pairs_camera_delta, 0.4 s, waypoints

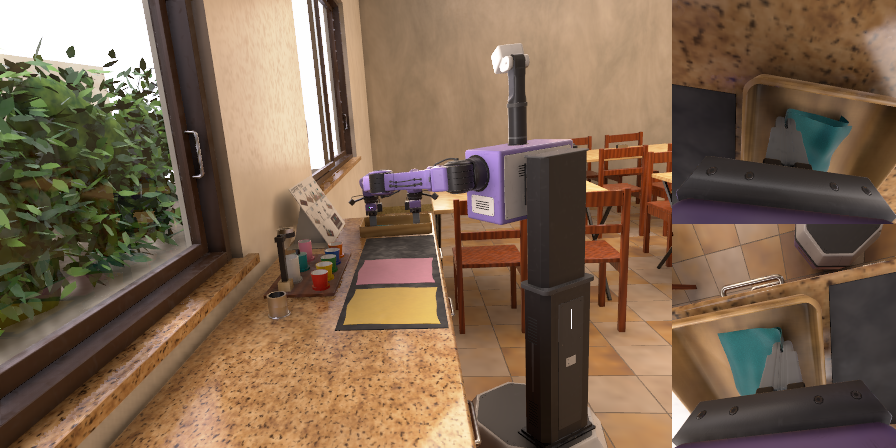R 360 7 2070, 11 96 26, -16 28 -95, 2. L 172 19 2106, 11 96 27, 16 -28 95, 2. Base. Camera 543, -10 -97 -23

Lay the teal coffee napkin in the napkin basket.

R: position x=-2 y=+8 z=-14 rotation rx=-2.3 ry=+0.2 rz=+0.1 grip=-2 | L: position x=-2 y=+7 z=-14 rotation rx=-2.1 ry=+0.2 rz=+0.2 grip=+2 | base forward=+0 left=+0 turn_left=+0.0
